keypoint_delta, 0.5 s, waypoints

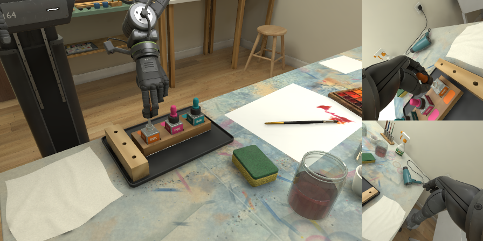R -251 94 352, 0 100 0, 63 0 -77, 81, tips 13 -10 103, 18 89 104, 3 90 105, -11 90 102, -24 88 86. L -75 322 502, 3 100 -9, -30 10 95, 18, tips 11 -23 104, 20 -55 106, 5 -52 105, -9 -36 47, -18 -35 42. Base. Camera 442, 0 57 82, 100 1 0

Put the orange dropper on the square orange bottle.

R500500500 L500515500505499487496502514t504481494i498513496m500508496r500501500l500500500
